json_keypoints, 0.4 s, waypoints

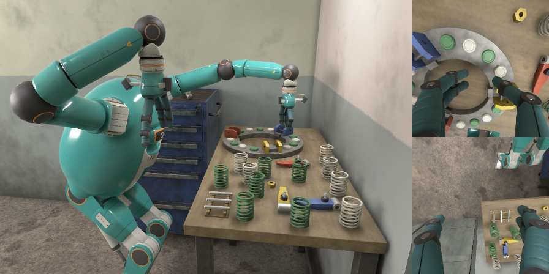R 328 -416 1070, 0 0 -100, 0 100 0, 126, tips 0 -75 146, 12 74 147, -12 74 147. L 677 237 912, 0 1 -100, 23 -97 -1, 42, tips 0 30 145, 12 -29 147, -12 -29 147. Base. Camera 607 -1093 1287, -21 93 -31, 98 21 -2
{"right": {"points": [327.9, -416.0, 1190.3, 327.8, -488.9, 1070.2, 327.6, -342.8, 1070.3], "thumb": [0.0, -74.9, 145.6], "index": [11.5, 73.6, 146.7], "middle": [-11.5, 73.6, 146.7]}, "left": {"points": [676.9, 236.3, 1031.7, 684.2, 207.1, 911.5, 669.7, 267.2, 911.9], "thumb": [0.0, 30.0, 145.3], "index": [11.5, -29.0, 146.7], "middle": [-11.5, -29.0, 146.7]}, "base": [0.0, 0.0, 0.000]}

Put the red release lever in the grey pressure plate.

{"right": {"points": [327.9, -418.9, 1189.2, 327.8, -491.4, 1069.0, 327.6, -345.3, 1069.5]}, "left": {"points": [676.9, 233.5, 1032.1, 684.2, 204.3, 911.8, 669.6, 265.0, 912.4], "thumb": [0.0, 29.7, 145.4], "index": [11.5, -29.2, 146.3], "middle": [-11.5, -29.2, 146.3]}, "base": [-0.8, -46.3, -0.029]}
